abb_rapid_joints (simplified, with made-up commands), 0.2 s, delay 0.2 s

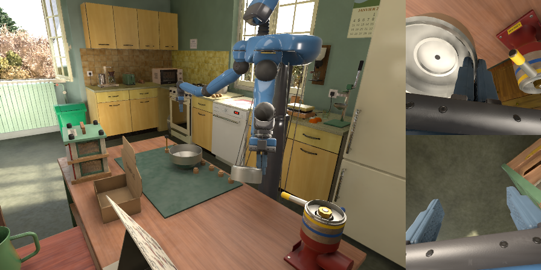R joints 51 50 50 0 -100 -51, 469 -698 953, 0 0 -100, 0 100 0, 94. L joints 69 18 119 -2 -114 -7, 246 666 1040, 11 39 -91, -90 44 8, 8. Torso joints 702. Base. Camera 576 1397 1453, -14 -93 -34, -99 14 2
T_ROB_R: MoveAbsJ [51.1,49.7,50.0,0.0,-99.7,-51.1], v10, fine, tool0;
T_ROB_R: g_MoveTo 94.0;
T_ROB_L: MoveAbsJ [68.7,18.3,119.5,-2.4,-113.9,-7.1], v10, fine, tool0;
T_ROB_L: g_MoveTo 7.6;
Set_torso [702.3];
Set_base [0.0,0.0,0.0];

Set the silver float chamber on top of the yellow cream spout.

T_ROB_L: MoveAbsJ [78.2,28.0,109.4,-2.8,-113.9,-12.5], v300, fine, tool0;
T_ROB_L: g_MoveTo 0.0;
